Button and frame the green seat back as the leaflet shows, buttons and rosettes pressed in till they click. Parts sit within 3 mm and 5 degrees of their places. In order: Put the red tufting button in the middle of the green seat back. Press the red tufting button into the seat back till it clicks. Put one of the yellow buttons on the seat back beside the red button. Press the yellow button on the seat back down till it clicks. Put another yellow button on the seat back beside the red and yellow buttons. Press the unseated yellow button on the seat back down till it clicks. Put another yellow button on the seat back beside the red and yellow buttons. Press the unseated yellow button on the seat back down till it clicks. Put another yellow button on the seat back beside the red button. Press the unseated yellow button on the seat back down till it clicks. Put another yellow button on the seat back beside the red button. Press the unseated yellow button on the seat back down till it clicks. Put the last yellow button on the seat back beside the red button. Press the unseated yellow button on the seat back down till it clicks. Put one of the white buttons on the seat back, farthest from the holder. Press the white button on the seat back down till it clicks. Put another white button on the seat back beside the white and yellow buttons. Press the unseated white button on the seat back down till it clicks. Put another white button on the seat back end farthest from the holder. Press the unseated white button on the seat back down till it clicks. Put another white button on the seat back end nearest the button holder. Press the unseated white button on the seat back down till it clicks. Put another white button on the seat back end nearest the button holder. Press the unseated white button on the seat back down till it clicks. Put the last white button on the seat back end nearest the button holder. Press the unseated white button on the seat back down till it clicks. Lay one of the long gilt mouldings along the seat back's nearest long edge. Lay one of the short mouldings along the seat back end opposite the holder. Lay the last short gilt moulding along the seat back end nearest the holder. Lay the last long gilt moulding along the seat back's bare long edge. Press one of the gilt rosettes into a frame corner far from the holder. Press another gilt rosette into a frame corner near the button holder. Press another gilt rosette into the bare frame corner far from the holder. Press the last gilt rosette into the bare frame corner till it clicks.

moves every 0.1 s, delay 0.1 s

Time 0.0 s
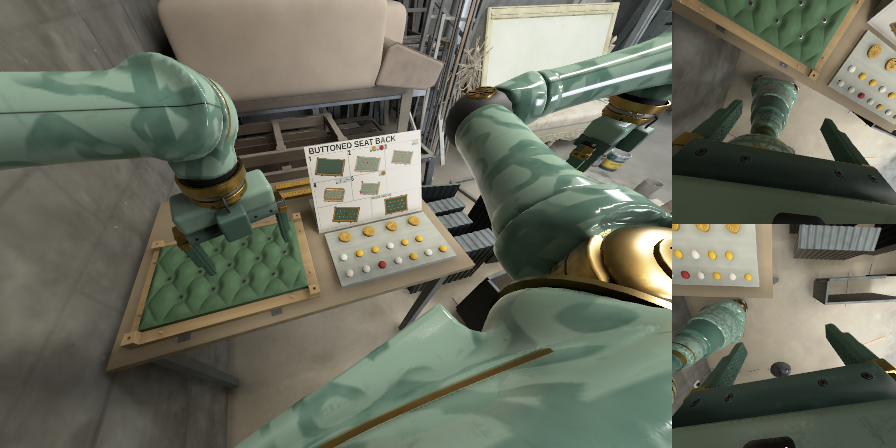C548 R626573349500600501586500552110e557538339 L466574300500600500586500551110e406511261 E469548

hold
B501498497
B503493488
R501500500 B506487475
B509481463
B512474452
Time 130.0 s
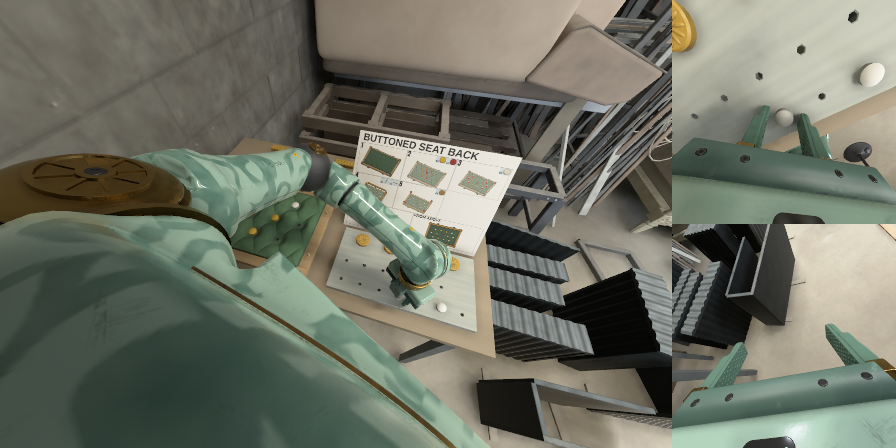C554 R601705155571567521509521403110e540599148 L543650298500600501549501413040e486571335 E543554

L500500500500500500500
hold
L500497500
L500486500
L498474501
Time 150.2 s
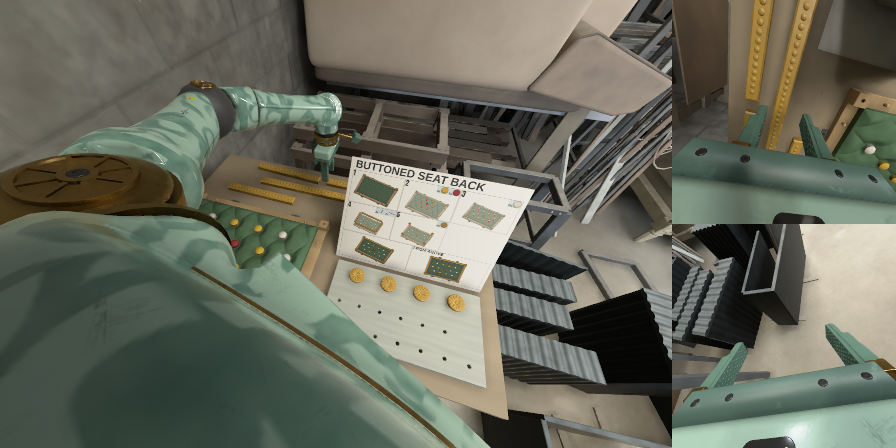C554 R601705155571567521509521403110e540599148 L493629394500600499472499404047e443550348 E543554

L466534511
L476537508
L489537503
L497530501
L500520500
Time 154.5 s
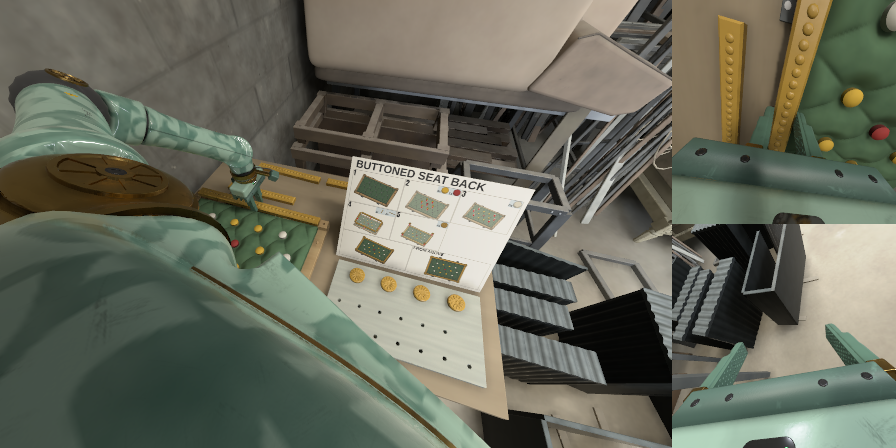C554 R601705155571567521509521403110e540599148 L435643372497600501471500404029e403539330 E543554

L501503500499500498500
L501503500500500497500
L501503500500500497510
L501502500499500498505
L500501498499500500500
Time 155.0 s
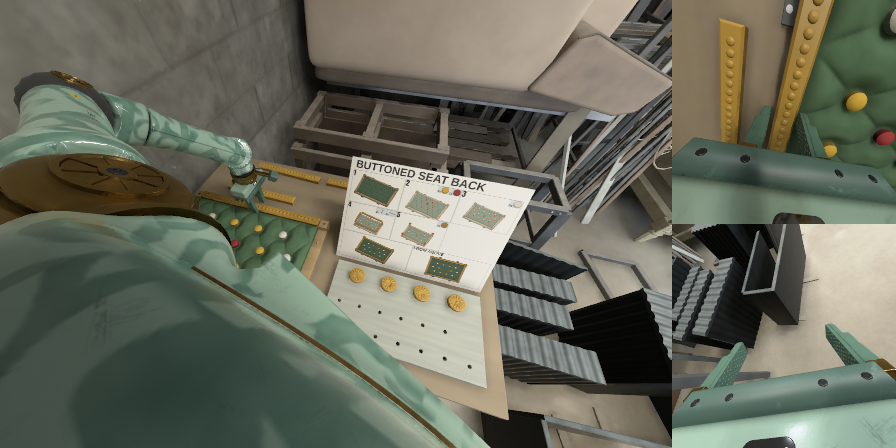C554 R601705155571567521509521403110e540599148 L435645372501600500470500404038e404539330 E543554

L500501498
L500499499
L499492499
L499483499
L499475500
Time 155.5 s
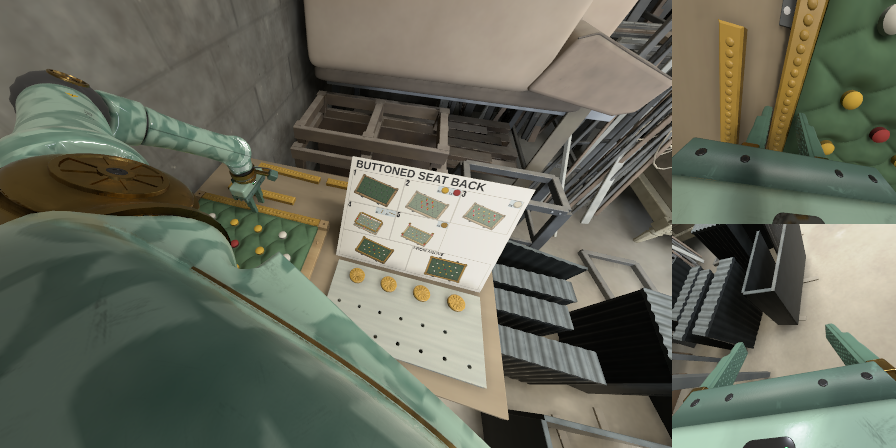C554 R601705155571567521509521403110e540599148 L435643372501600499471500404034e403539330 E543554

L499470500
L499474500
L499482500
L500491500
hold
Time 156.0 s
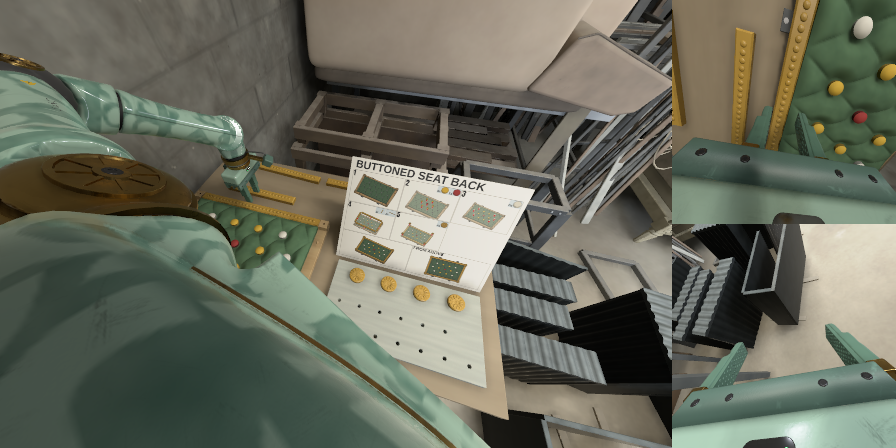C554 R601705155571567521509521403110e540599148 L435630372501600500470500404034e399533325 E543554

hold
hold
hold
L506502510500500500504
L513504521500500500510
L520507531
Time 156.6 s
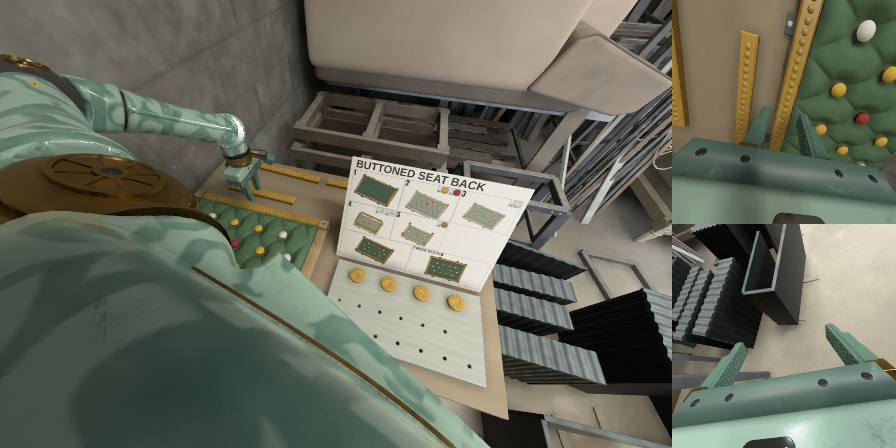C554 R601705155571567522509521403110e540599148 L437631375501600499471500404044e400534327 E543554

L523508536500501501500
L520507531
L514505521e520509514
L507502511
L502499504501500500503
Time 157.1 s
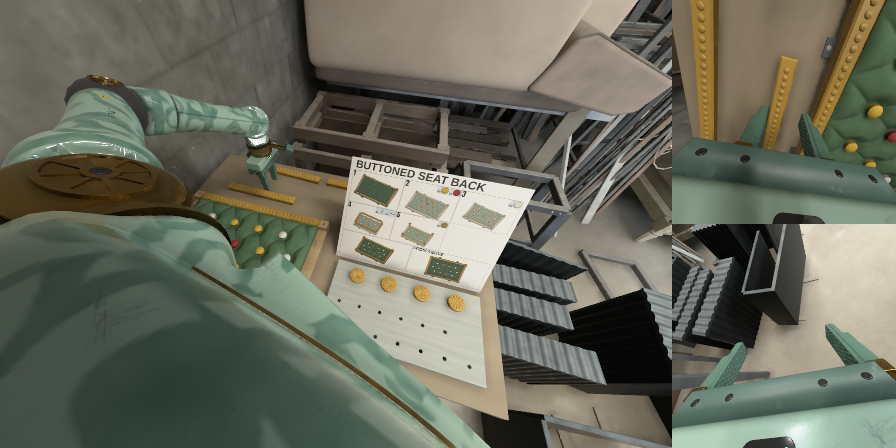C554 R601705155571567521509521403110e540600148 L446634390500600499470499405044e412543336 E543554

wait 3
L500500500
hold
hold
L500512501
L500525502
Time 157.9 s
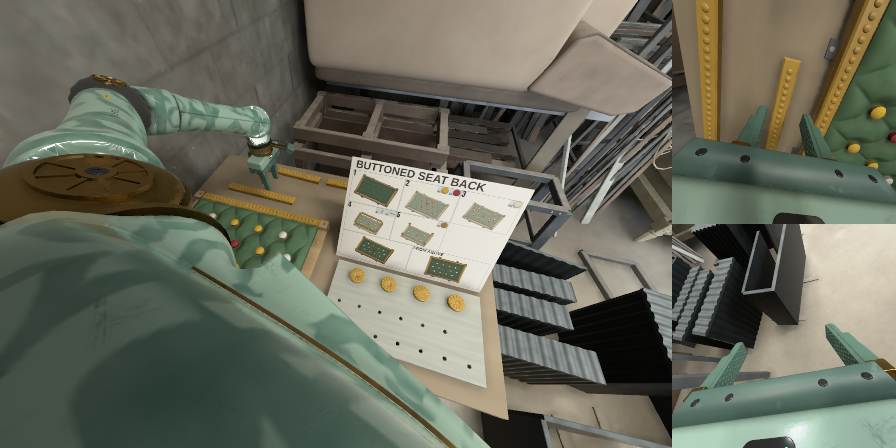C554 R601705155571567521509521403110e540600148 L446634390500600500470500405047e413543337 E543554

L500533501
L500534500
L500527500
L500518500
L500509500
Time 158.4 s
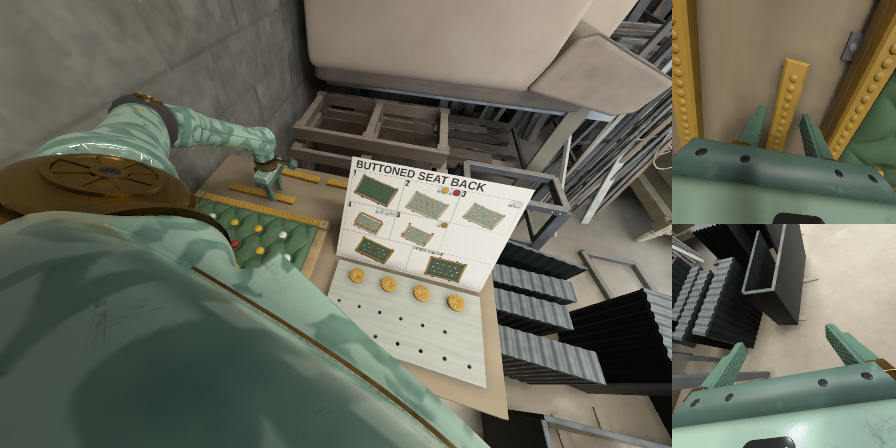C554 R601705155571567521509521403110e540600148 L446650390500600499470499405047e420551340 E543554

L500502500
hold
L500499500500500500460
L500499500500501500460
L500499500500500500460
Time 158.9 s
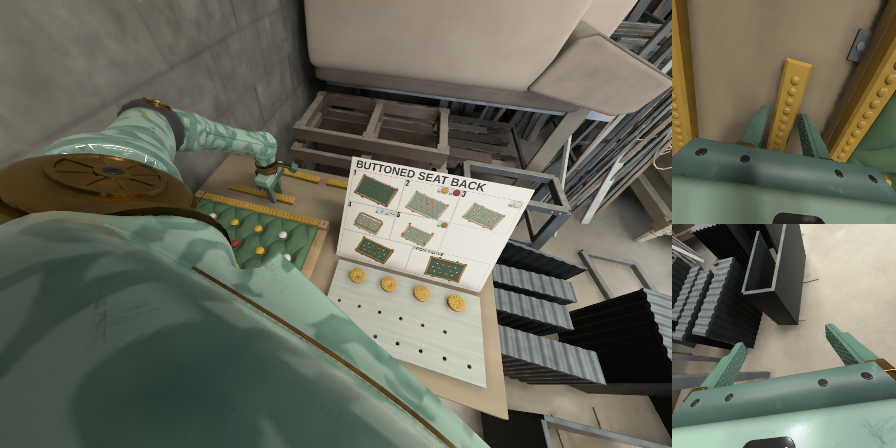C554 R601705155571567521509521403110e540600148 L447653391500600499469499405029e421553340 E543554

L500500500500500500490
L500498500500500500490
L500488500500500500490
L500475500
L498462499
L495455497500499500500
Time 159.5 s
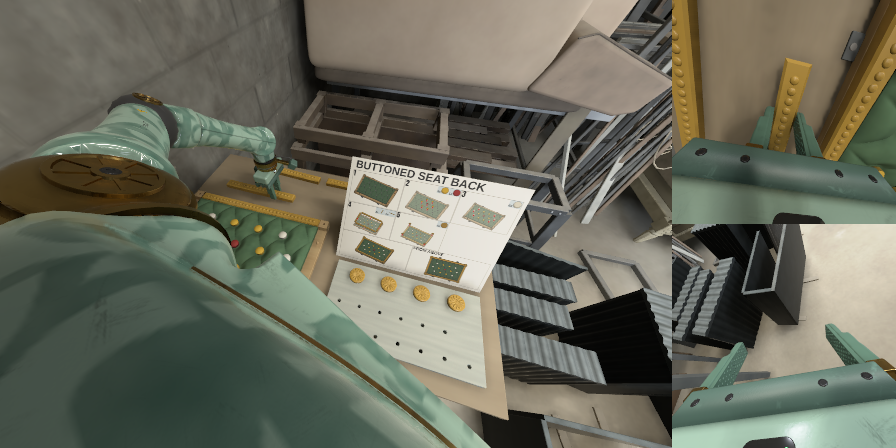C554 R601705155571567521509521403110e540600148 L447647391500600500469500405029e418550339 E543554

L487464496500493500500
L480478494500487500500
L475490493499483500500
L472496492499482500500
L471499491500482500500
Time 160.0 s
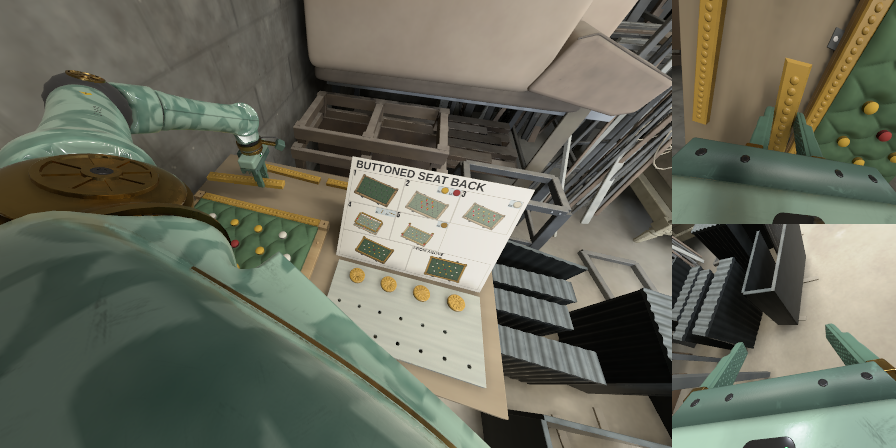C554 R601705155571567521509521403110e540600148 L439632388501600500486500401029e408540333 E543554

L471499491500482500500
L470499491500482500500
L470500491500482501500
L470499491500482501500
L470499491500482501500
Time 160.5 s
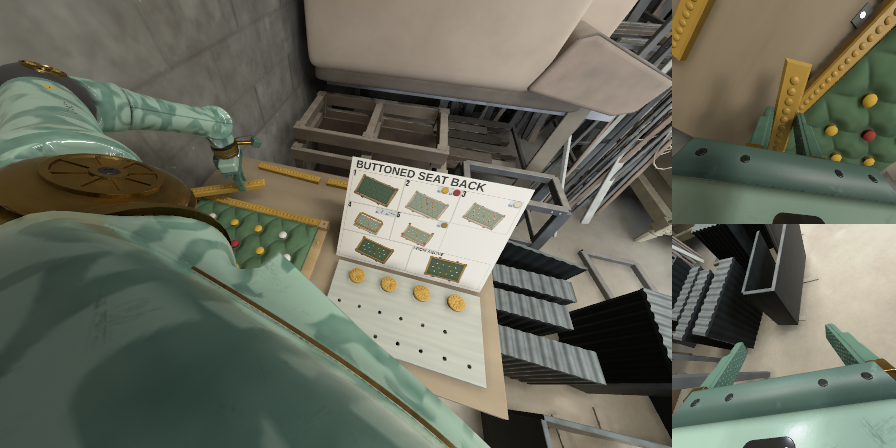C554 R601705155571567521509521403110e540600148 L422632384501600500521500402029e401535328 E543554

L470499492500482500500
L470499492500482500500
L470499491500482500500e491496490
L471500491500482500500
L470500491499482500500
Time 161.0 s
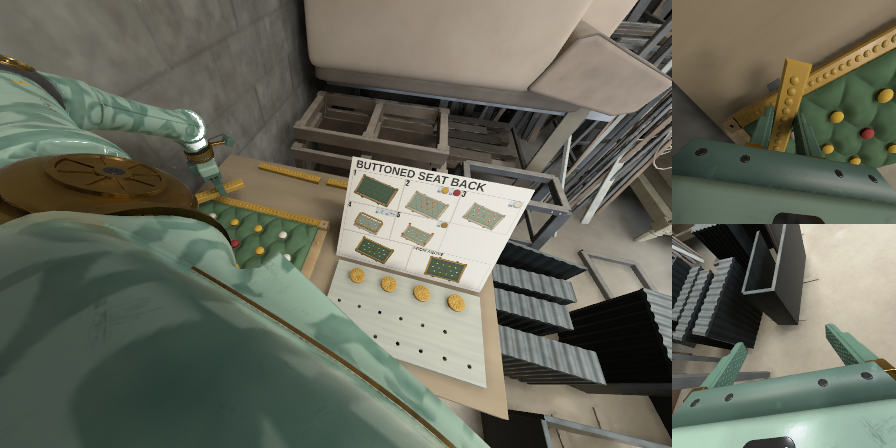C554 R601705155571567521509521403110e540599148 L406631379501600500553500415029e396532322 E543554

L468499490499482501500
L470499491500482501500
L472499491500482501500
L472499492500482500500
L471499492500482500500
